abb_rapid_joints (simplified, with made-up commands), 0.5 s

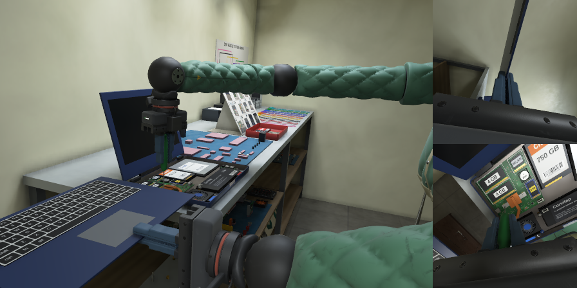R joints 88 -3 -88 69 -94 91 -89, 808 292 106, 1 0 -100, -33 -94 0, 17. L joints 61 98 -93 122 -56 -40 49, 653 614 87, 100 0 0, 0 0 100, 3. Torso joints 597. Base. Camera 392 999 343, 35 -91 -23, -93 -37 6
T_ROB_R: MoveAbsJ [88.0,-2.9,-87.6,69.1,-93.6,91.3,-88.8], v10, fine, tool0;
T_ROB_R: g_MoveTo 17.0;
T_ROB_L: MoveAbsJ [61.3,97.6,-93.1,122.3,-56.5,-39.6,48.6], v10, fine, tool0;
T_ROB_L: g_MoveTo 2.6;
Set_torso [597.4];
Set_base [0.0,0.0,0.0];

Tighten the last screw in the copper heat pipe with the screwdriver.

T_ROB_R: MoveAbsJ [87.5,-3.1,-87.5,68.7,-93.7,91.2,-72.6], v10, fine, tool0;
T_ROB_R: g_MoveTo 0.0;
T_ROB_L: MoveAbsJ [61.3,97.4,-93.3,122.1,-57.2,-40.1,49.1], v10, fine, tool0;
T_ROB_L: g_MoveTo 0.0;
